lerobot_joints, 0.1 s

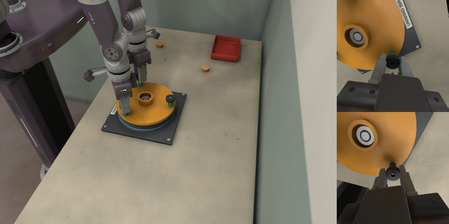R joints -13 30 37 98 -1 16 -26, 397 -113 103, -1 0 -100, 63 -78 0, 30. L joints -25 32 34 98 0 15 -98, 380 42 102, 0 0 -100, -84 55 0, 30. Torso joints 836. Base. Camera 757 -650 737, -25 64 -73, 93 36 0
{"right_j1.pos": -12.8, "right_j2.pos": 29.9, "right_j3.pos": 36.7, "right_j4.pos": 97.8, "right_j5.pos": -0.5, "right_j6.pos": 15.9, "right_j7.pos": -25.8, "right_grip.pos": 32, "left_j1.pos": -24.9, "left_j2.pos": 31.7, "left_j3.pos": 34.2, "left_j4.pos": 98.4, "left_j5.pos": -0.1, "left_j6.pos": 15.4, "left_j7.pos": -98.3, "left_grip.pos": 32, "t1.pos": 835.9, "forward.pos": 0.0, "left.pos": 0.0, "turn_left.pos": 0.0}

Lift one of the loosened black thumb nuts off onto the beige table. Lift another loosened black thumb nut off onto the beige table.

{"right_j1.pos": -13.0, "right_j2.pos": 30.0, "right_j3.pos": 36.6, "right_j4.pos": 97.9, "right_j5.pos": -1.2, "right_j6.pos": 15.7, "right_j7.pos": -50.9, "right_grip.pos": 1, "left_j1.pos": -24.6, "left_j2.pos": 31.7, "left_j3.pos": 34.1, "left_j4.pos": 98.4, "left_j5.pos": 1.4, "left_j6.pos": 15.7, "left_j7.pos": -74.0, "left_grip.pos": 1, "t1.pos": 835.8, "forward.pos": 0.0, "left.pos": -0.1, "turn_left.pos": 0.0}
